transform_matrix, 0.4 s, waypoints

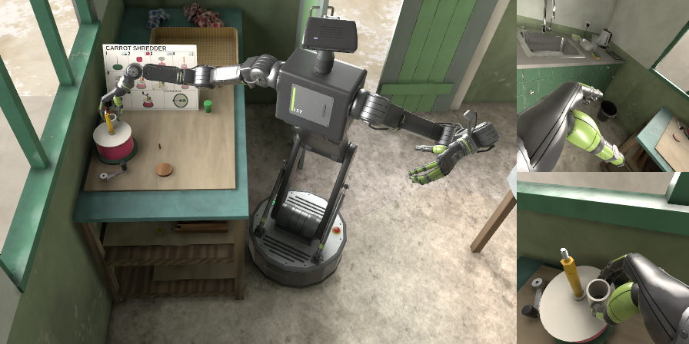R 329 -789 154, 49 29 -82, 50 -87 -1, 34, tips 15 21 124, 23 70 126, 6 70 125, -10 43 56, -22 42 51. L 232 413 457, 12 -86 -50, -99 -14 1, 96, tips 15 12 123, 21 -106 124, 4 -106 125, -13 -107 122, -28 -104 102. Base. Camera 1363 412 1575, -58 -28 -77, -47 88 3
right matrix: 0.713 0.498 0.494 0.329 0.406 -0.867 0.288 -0.789 0.572 -0.005 -0.821 0.154; gripper: 0.034; thumb: 0.015 0.021 0.124; index: 0.023 0.070 0.126; middle: 0.006 0.070 0.125; ring: -0.010 0.043 0.056; little: -0.022 0.042 0.051
left matrix: 0.077 -0.990 0.116 0.232 -0.495 -0.139 -0.858 0.413 0.865 0.009 -0.501 0.457; gripper: 0.096; thumb: 0.015 0.012 0.123; index: 0.021 -0.106 0.124; middle: 0.004 -0.106 0.125; ring: -0.013 -0.107 0.122; little: -0.028 -0.104 0.102
base: 0.000 0.000 0.000

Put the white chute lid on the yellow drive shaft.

right matrix: 0.712 0.498 0.495 0.329 0.405 -0.867 0.289 -0.789 0.573 -0.005 -0.820 0.146; gripper: 0.018; thumb: 0.017 0.043 0.118; index: 0.022 0.057 0.122; middle: 0.006 0.060 0.122; little: -0.021 0.041 0.051
left matrix: 0.078 -0.990 0.116 0.232 -0.494 -0.139 -0.858 0.414 0.866 0.009 -0.500 0.457
